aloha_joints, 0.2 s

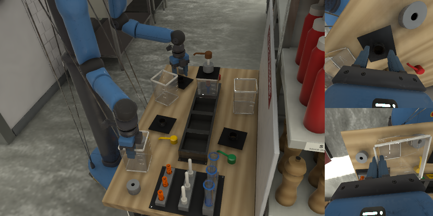R joints 44 -8 103 -4 -98 -50, 282 -432 117, -8 -1 -100, -9 100 0, 7. L joints -5 -16 99 0 -84 -46, 329 194 55, 0 0 -100, 77 63 0, 53. Torso joints 826. Base. Camera 656 -1042 920, -26 71 -65, 96 26 -10
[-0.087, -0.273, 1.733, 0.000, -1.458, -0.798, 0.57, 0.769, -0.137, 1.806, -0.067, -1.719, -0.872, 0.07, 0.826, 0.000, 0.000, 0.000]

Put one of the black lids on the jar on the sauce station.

[-0.086, -0.273, 1.732, 0.000, -1.458, -0.799, 0.57, 0.749, -0.127, 1.857, -0.065, -1.783, -0.856, 0.00, 0.826, 0.000, 0.000, 0.000]
